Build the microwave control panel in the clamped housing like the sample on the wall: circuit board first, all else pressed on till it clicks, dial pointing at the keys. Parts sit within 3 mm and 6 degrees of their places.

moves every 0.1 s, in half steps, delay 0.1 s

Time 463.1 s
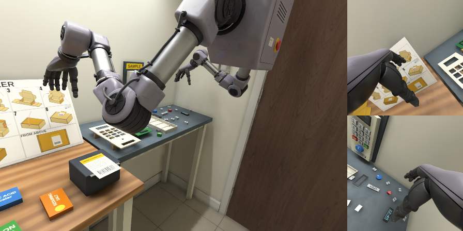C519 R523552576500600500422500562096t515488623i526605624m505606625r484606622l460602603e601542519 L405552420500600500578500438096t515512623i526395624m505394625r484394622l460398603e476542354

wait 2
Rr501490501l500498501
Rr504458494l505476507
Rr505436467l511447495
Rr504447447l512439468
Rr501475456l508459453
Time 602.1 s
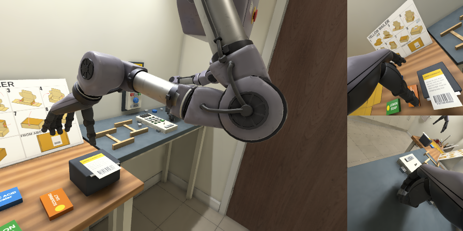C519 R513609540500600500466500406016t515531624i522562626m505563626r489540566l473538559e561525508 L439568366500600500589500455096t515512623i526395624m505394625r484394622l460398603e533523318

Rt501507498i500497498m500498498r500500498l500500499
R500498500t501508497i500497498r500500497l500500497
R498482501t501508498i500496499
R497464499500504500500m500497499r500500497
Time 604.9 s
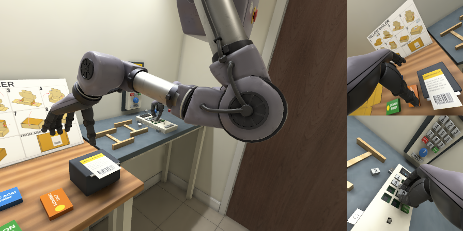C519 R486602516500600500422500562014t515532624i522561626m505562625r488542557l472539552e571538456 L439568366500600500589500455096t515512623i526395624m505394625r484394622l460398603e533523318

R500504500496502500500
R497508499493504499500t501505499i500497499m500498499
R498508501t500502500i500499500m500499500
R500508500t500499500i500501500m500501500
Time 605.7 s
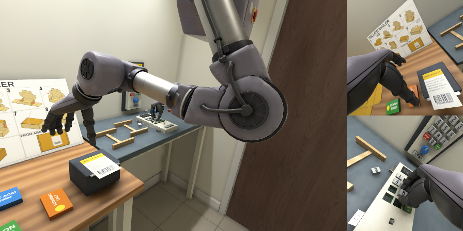C519 R486604516501600497423503564017t515530624i522561626m505562625r488542557l472539552e570539457 L439568366500600500589500455096t515512623i526395624m505394625r484394622l460398603e533523318

Rt500497499i501505500m500505500
Ri501506500m500506500
R498496501t501500500m500505501
R496490502501500502500t500501500i501506501m500505501
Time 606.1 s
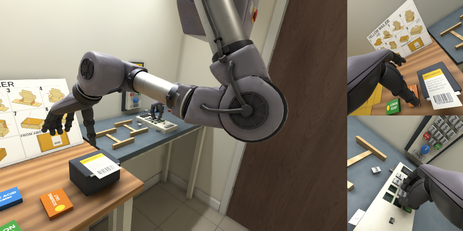C519 R486604516501600496423503564023t515527624i522564625m505567625r488542557l472539552e570539457 L439568366500600500589500455096t515512623i526395624m505394625r484394622l460398603e533523318

R496490502m500503501
Ri500501500m500499500r500499503l500499503
Rt500500501i500499500m500498500r500499505l500499505
Ri500498500m500497500r500498506l500498505
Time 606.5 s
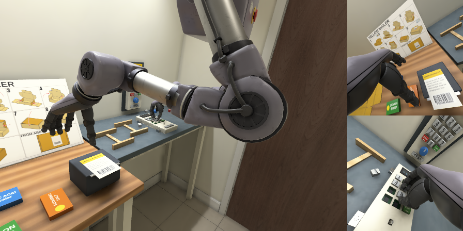C519 R485602516500600497423502564025t515528624i522568626m505569625r488541559l473539553e570539457 L439568366500600500589500455096t515512623i526395624m505394625r484394622l460398603e533523318

R499500503r500499505l500499504
R489500510507500505500r500499504l500500503
R481502519514500509500l500500502
R484508513510500506500
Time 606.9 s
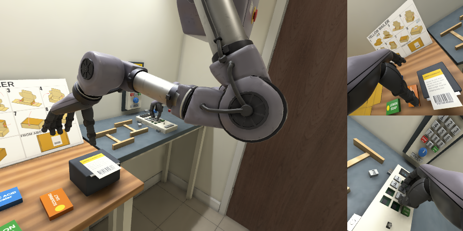C519 R483603518497600502423496564024t515528625i522567626m505566625r489540565l473538559e569539457 L439568366500600500589500455096t515512623i526395624m505394625r484394622l460398603e533523318

R494512505
R502516499
R504522498
Rt500502499
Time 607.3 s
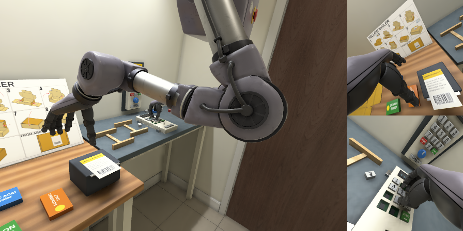C519 R482603519496600503423495563026t515525625i522567626m505566625r489540566l473537559e568539457 L439568366500600500589500455096t515512623i526395624m505394625r484394622l460398603e533523318

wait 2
Rt500503500
R503516496
R504504498t500504501
R502488499501502502500t500501501i500503500m500503500
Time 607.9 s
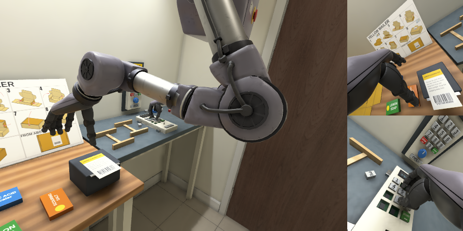C519 R482604519496600503423495563026t515526624i522567626m505566625r489540566l473537559e568539457 L439569366500600500589500455096t515512623i526395624m505394625r484394622l460398603e533523318

R501472506501508502500t500496500i500505500m500506500
R504460516500516500500t500494500
R510458533498538496500
R513462547495556496500
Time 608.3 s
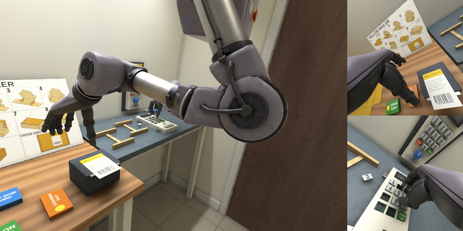C519 R483599520496600503427496568031t515524624i523571626m505571626r489540566l473537559e569539457 L439568366500600500589500455096t515512623i526395624m505394625r484394622l460398603e533523318

R512476544496552497500
R510492533498538496500
R507500517499520498500
hold
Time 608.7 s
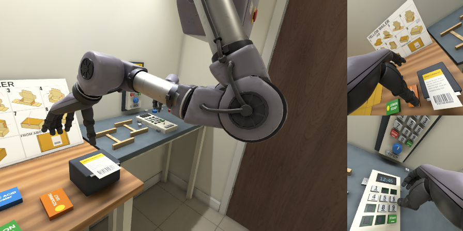C519 R486593529499600500455499589035t515522625i523572626m505572626r489540566l473537559e565540461 L439568366500600500589500455096t515512623i526395624m505394625r484394622l460398603e533523318

R500502500
hold
B500499500
B500491500
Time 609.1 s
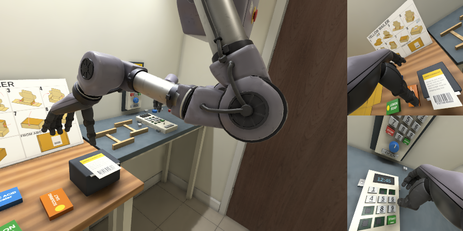C519 R486593530499600500457499591035t515522625i523572626m505572626r489540566l473537559e564540461 L439568366500600500589500455096t515512623i526395624m505394625r484394622l460398603e533523318

B502476501
B503460501
B504450501
B504448501
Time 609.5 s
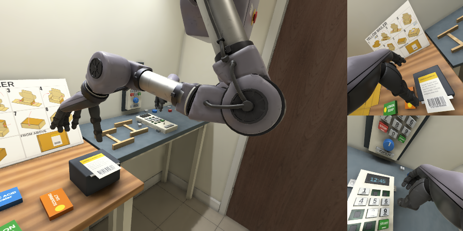C519 R489594538499600500457499590035t515522625i523572626m505572626r489540566l473537559e568540470 L443568374500600500590500455096t515512623i526395624m505394625r484394622l460398603e537523327

B504452501
B503463501
B502479500
hold
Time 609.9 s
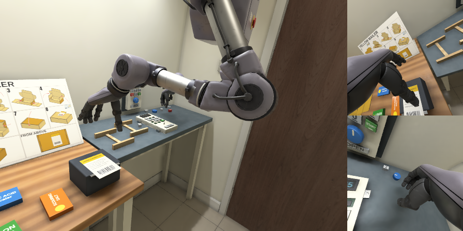C519 R497593558499600501457499590035t515522625i523572626m505572626r489540566l473537559e575540489 L451569394500600500590500456096t515512623i526395624m505394625r484394622l460398603e545523346

R497502495500502500500
hold
hold
hold
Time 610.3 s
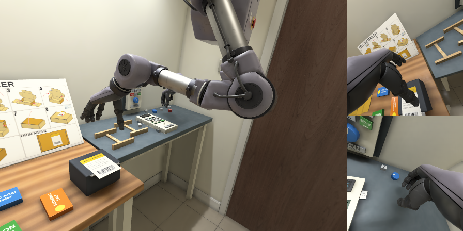C519 R497594558499600500458500591035t515522625i523572626m505572626r489540566l473537559e576540490 L451568395500600500590500456096t515512623i526395624m505394625r484394622l460398603e545523347

hold
hold
R505504513500516500500
R511510530500536500500
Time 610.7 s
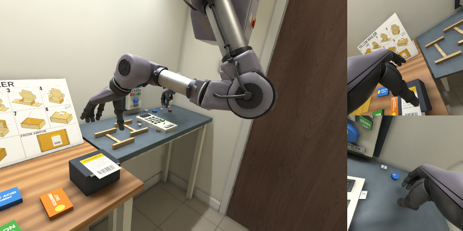C519 R497594559499600500459499591035t515522625i523572626m505572626r489540566l473537559e576540490 L451568395500600500590500456096t515512623i526395624m505394625r484394622l460398603e545523347

R515518551500560500500
R522524568500582500500
R523524574500590500500
R525524577499592498500
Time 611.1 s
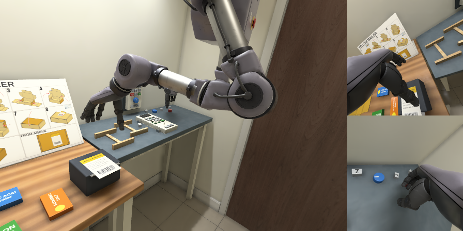C519 R502599572499600500516500599035t515522625i523572626m505572626r489540566l473537559e565541499 L451568395500600500590500456096t515512623i526395624m505394625r484394622l460398603e545523347

R525524577501592497500
R524522571501588497500
R520518555501570497500
R514514540500550500500
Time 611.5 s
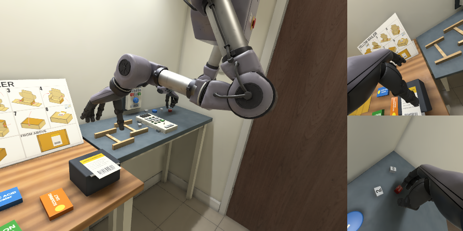C519 R506603586499600500566500575035t515522625i523572626m505572626r489540566l473537559e552538511 L451568395500600500590500456096t515512623i526395624m505394625r484394622l460398603e545523347

R508512520500526500500
R504510507
R500508500
R497506499
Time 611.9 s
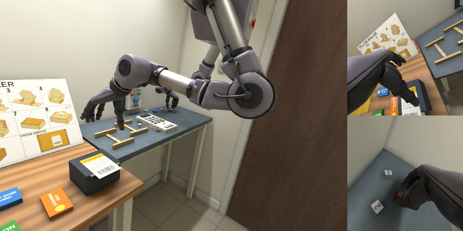C519 R508606590500600500578500563035t515522625i523572626m505572626r489540566l473537559e544535517 L451568395500600500590500456096t515512623i526395624m505394625r484394622l460398603e545523347

hold
R500502500
hold
hold
hold
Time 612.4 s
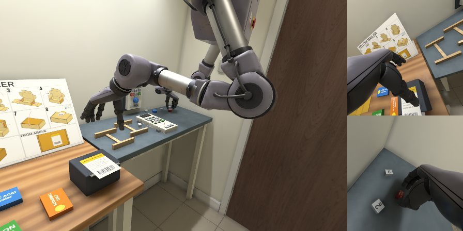C519 R508606590500600500577500563035t515522625i523572626m505572626r489540566l473537559e544535517 L451568395500600500590500456096t515512623i526395624m505394625r484394622l460398603e545523347

hold
R502506499
R502512499
R502516499
R500516500t500504500i500497500m500498500
R500512500t500507500i499494500m500494500
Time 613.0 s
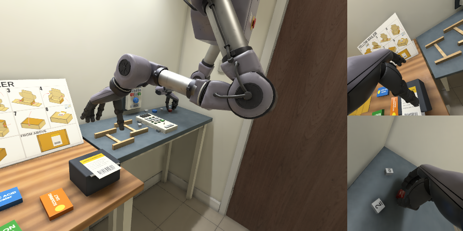C519 R508609590500600500577500563035t515522625i523572626m505572626r489540566l473537559e543535517 L451568395500600500590500456096t515512623i526395624m505394625r484394622l460398603e545523347

R498506501m500491500
R498502501t500506500i499494500m500494500
Rt500505500i500495500m500494500
Rt500504499i500497499m500499499
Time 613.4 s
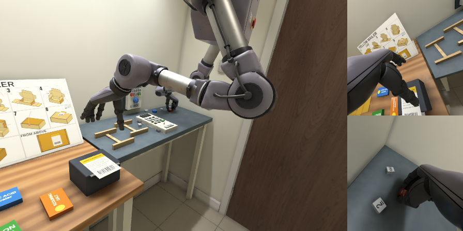C519 R508610590500600500577500563022t515528625i522565626m505565626r489540566l473537559e542535517 L451568395500600500590500456096t515512623i526395624m505394625r484394622l460398603e545523347

Rt501507497i500497498m500498498r500500497l500500498
hold
Rt501509498i500494499m500495499r500500497l500500497
R501490497r500500497
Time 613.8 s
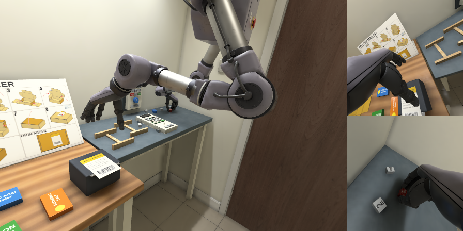C519 R508610590500600500577500563020t515529624i522565625m505565625r489540564l473537558e542535517 L451568395500600500590500456096t515512623i526395624m505394625r484394622l460398603e545523347

R501470497499498498500r500500497l500500498
R495452487500484500500l500500498
R490442467500462500500r500501497l500500498
R488452443500438500500
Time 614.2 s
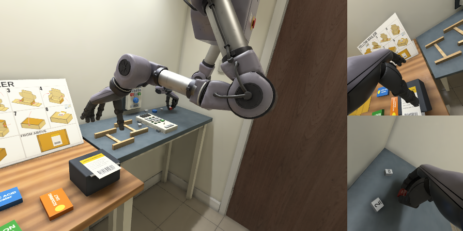C519 R507604589500600500574500567020t515529625i522564626m505564626r489540560l473537555e546536516 L451568395500600500590500456096t515512623i526395624m505394625r484394622l460398603e545523347

R486476430500422500500l500501498
R482494423500414500500r500501499
R480500423498412501500
R479500421498408501500
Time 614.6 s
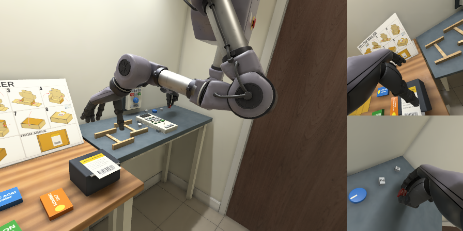C519 R504597575500600500531500595020t515529625i522564626m505564626r488541558l473538553e562540502 L451568395500600500590500456096t515512623i526395624m505394625r484394622l460398603e545523347

R481500422500410500500r500501499l500501499
R481500422500410500500
R481502420499408503500
R480502423499408503500
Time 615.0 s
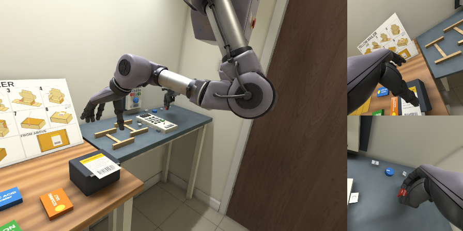C519 R500597558501600500465500594020t515529625i522564626m505564626r488542557l473539552e575540489 L451568395500600500590500456096t515512623i526395624m505394625r484394622l460398603e545523347

R481500424498410501500
R480500423496412502500
R480500423496412502500
R480500423498412501500
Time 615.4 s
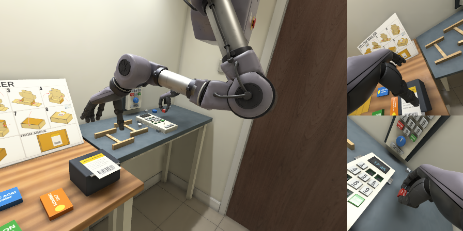C519 R496597542501600501414501552020t515529625i522564626m505564626r488542557l472539552e583538484 L451568395500600500590500456096t515512623i526395624m505394625r484394622l460398603e545523347

R480500423498410501500
R479502421496408502500
R480500423496410502500
R478500424496412500500
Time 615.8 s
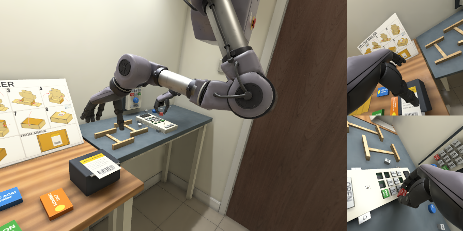C519 R492598525501600501401501488020t515529625i522564626m505564626r488542557l472539552e582538485 L451568395500600500590500456096t515512623i526395624m505394625r484394622l460398603e545523347

R478504424497412499500
R481510433497422499500
R487516450497442499500
R493518470497464499500
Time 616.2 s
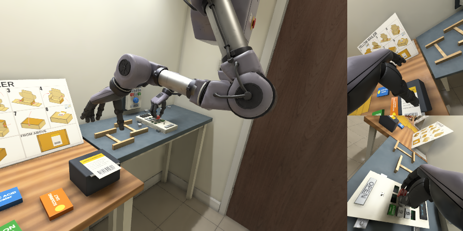C519 R488598510500600501426501433020t515529625i522564626m505564626r488542557l472539552e570541483 L451568395500600500590500456096t515512623i526395624m505394625r484394622l460398603e545523348

R497516486
R498512496
R500508500
hold
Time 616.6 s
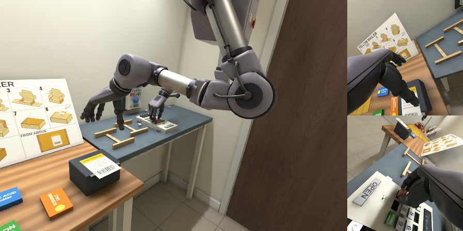C519 R487602506500600500438500422020t515529625i522564626m505564626r488542557l472539552e565541482 L451568395500600500590500456096t515512623i526395624m505394625r484394622l460398603e545523347

R500502500
hold
hold
hold
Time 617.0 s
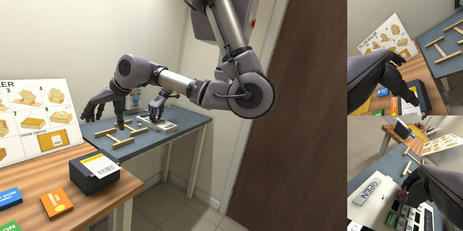C519 R487602506500600500438500422020t515529625i522564626m505564626r488542557l472539552e565541482 L451568395500600500590500456096t515512623i526395624m505394625r484394622l460398603e545523347

hold
hold
hold
R499500498
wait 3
R501504502498496501500
R499506503494494501500t501507499i500497499m500497499
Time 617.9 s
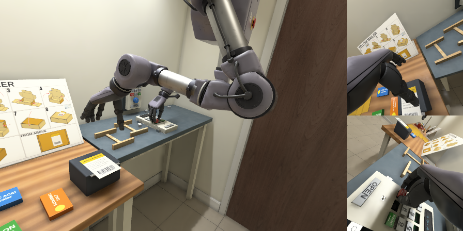C519 R487603505500600500438500421020t515529625i522564626m505564626r488542557l472539552e564541482 L451568395500600500590500456096t515512623i526395624m505394625r484394622l460398603e545523347

R499510503496496500500t500502500i500499500m500499500
R498512501t500499500i500501500m500501500
R499512498
R500510500t500499500i500501500m500501500
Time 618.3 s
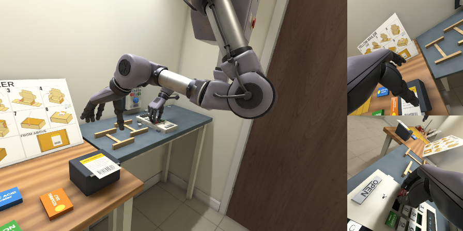C519 R487605505500600498440498420022t515527625i522565626m505565626r488542557l472539552e564541484 L451568395500600500590500456096t515512623i526395624m505394625r484394622l460398603e545523347

R500506500i500501500m500501500
Rt500497500i500504500m500504500
Rt500496499i501506500m500507500r500499503l500499502
Rt500496499i501507500m500507500r500499505l500499504
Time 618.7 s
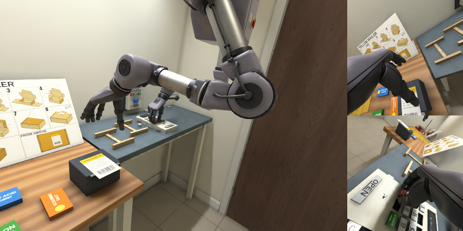C519 R486605505500600498440498420025t515526625i522565625m505566625r488542557l472539552e563541484 L451568395500600500590500456096t515512623i526395624m505394625r484394622l460398603e545523347

R499492498t500498499m500506500r500499505l500498505
R498480496t500501500i501505500r500499505l500499505
R499484498i500501500m500499500r500499504
Ri500498500r500499503l500500502
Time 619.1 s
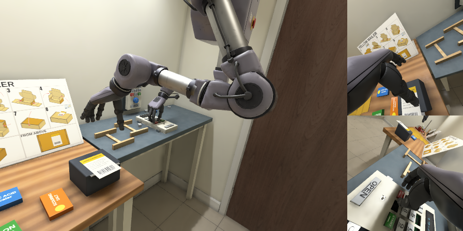C519 R486603505500600498440498420034t515523624i523572625m505572625r489541563l473537558e564541484 L451568395500600500590500456096t515512623i526395624m505394625r484394622l460398603e545523347

Rm500497500r500500502l500500501
Rr500500501l500500501
R499500498i500499500
R487500484503498501500
R478502471504498500500
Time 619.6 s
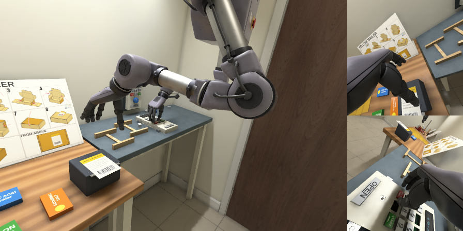C519 R486603505500600498440498420030t515524624i523570625m505569625r489540566l473537559e564541483 L451568395500600500590500456096t515512623i526395624m505394625r484394622l460398603e545523347

R483508475
R495512491
R503516501
R504520498
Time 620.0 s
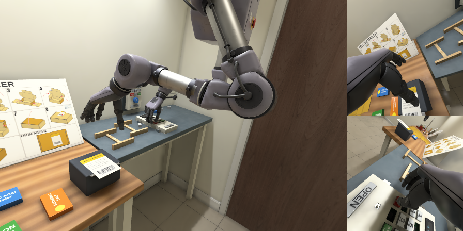C519 R483604501500600500441500420030t515525624i523570625m505569625r489540566l473537559e560541478 L451568395500600500590500456096t515512623i526395624m505394625r484394622l460398603e545523347

R504518495
Rt498498501
R504518495498500501500
R504518495
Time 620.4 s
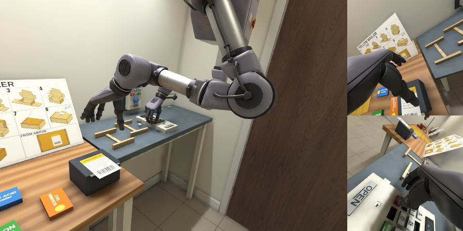C519 R483604502500600501440501420029t516526624i523570625m505569625r489540566l473537559e559541478 L451569395500600500590500456096t515512623i526395624m505394625r484394622l460398603e545523347

hold
R504516495t497497501
R503502496
R502488499t497494501i500502500m500503500
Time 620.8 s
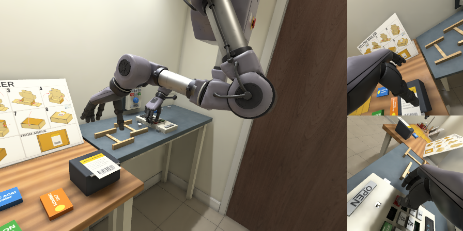C519 R483604501501600501440501420030t515525624i523570625m505569625r489540566l473537559e559541477 L451569395500600500590500456096t515512623i526395624m505394625r484394622l460398603e545523347

R501474511496502502500
R504468525498506501500t501498500m500502500
R510476553498516501500t502501500
R518484586500524500500
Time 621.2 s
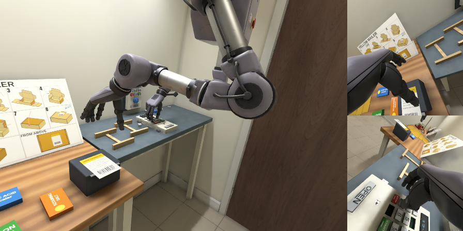C519 R484598507500600500436500423036t514521625i523572625m505572625r489540566l473537559e563542483 L451568395500600500590500456096t515512623i526395624m505394625r484394622l460398603e545523347

R524492610500530500500
R525498620500532500500
R524500619500532500500
R523500621501534502500
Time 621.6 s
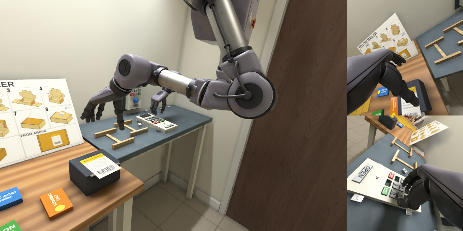C519 R489597528501600500422501437035t515522625i523572625m505572625r489540566l473537559e571540500 L451568395500600500590500456096t515512623i526395624m505394625r484394622l460398603e545523347

R526500622501534502500
R526500618501534502500
R523500617501534502500
R524500619500532500500
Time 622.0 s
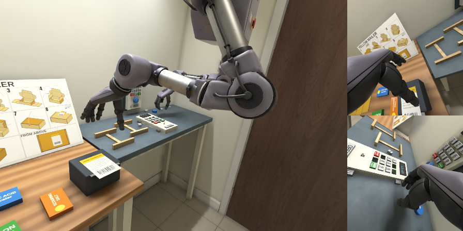C519 R494597554500600500409500460035t515522625i523572625m505572625r489540566l473537559e580532521 L451568395500600500590500456096t515512623i526395624m505394625r484394622l460398603e545523347

R527502619500532500500
R524500619503534501500
R524500619503534501500
R523502617502532499500
